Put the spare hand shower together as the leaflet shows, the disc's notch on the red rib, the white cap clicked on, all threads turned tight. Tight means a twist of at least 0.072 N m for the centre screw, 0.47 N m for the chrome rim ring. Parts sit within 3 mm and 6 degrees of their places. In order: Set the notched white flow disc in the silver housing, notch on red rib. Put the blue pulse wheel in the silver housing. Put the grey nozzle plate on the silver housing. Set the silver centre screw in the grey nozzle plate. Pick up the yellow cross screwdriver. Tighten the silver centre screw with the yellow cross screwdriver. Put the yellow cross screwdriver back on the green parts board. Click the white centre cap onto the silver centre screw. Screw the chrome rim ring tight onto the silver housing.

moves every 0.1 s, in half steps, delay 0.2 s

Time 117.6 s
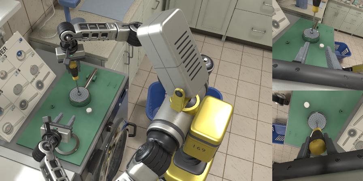C552 R435737457499600500401499484033e503699477 L433755410521534592597500478043e464746303

R502500499499616498500
R502500499499618498500
R502500496499618498500
R502500496497616499500
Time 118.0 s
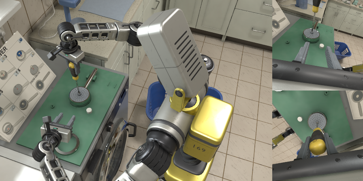C552 R435737458499600500425499566033e503699477 L433755410521534592597500478043e464746303

R501502497497616499500
R501502497497616499500
R501500497497616499500
R499500498498616501500
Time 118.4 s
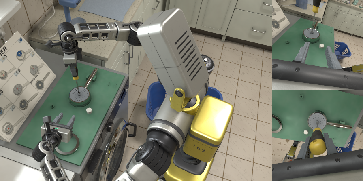C552 R435737458500600501504499600033e503698477 L433755410521534592597500478043e464746303

R499500498498616501500
R498502497498616501500
R499502498498616501500
R497502499497616502500
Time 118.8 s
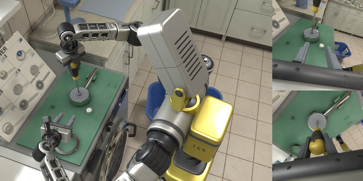C552 R436737457500600501572499569033e503698477 L433755410521534592597500478043e464746303

R497502499497616502500
R497502499498618501500
R497502499498618501500
R497500499498606501500
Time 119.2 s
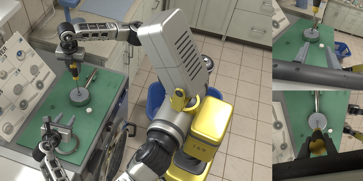C552 R436737457500600500597500478033e503698477 L433755410521534592597500478043e464746303

R498492501
R499484498499496503500
R500486500499440503500
R501494502500402500500
